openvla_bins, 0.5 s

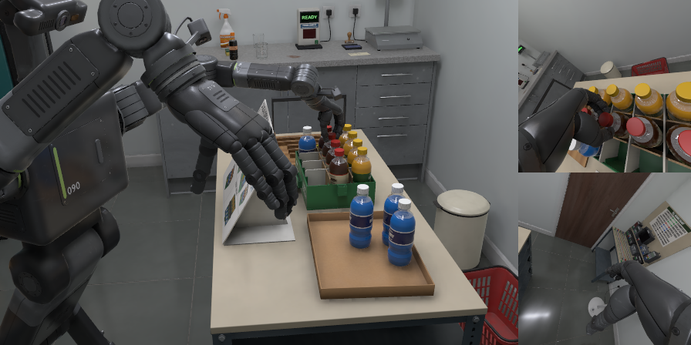R -21 23 590, 4 90 43, 92 13 -36, 96, tips 15 -12 123, 21 106 124, 4 106 125, -13 107 122, -28 104 102. L 221 -112 1541, 3 91 42, -72 31 -62, 25, tips 15 -28 124, 24 -68 125, 6 -68 125, -10 -42 56, -22 -42 51. Base. Camera 731, -4 -90 -43

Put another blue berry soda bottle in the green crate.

128 128 128 128 128 128 255 128 128 128 128 128 128 128 128 128 128 128 128 128 128 128 128 104 87 130 133 129 107 128 133 128 128 123 128 128 123 128 128 129 134 128 130 132 128 128 128
